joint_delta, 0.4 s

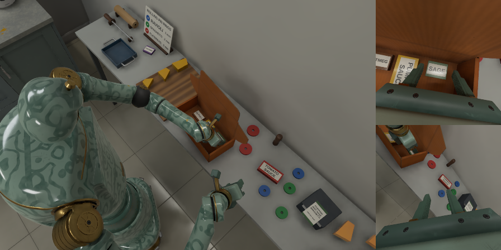R joints 48 52 -45 114 74 -72 -22, 539 -199 235, 60 39 -70, 78 -10 61, 40. L joints 53 9 -66 69 43 -92 -79, 591 82 51, 51 16 -84, 29 -96 0, 70. Torso joints 396. Base. Camera 302 -421 1227, 13 45 -88, 96 -29 -1

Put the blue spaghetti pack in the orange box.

R500500500501500500501500 L473598536726562330583485 B500500500
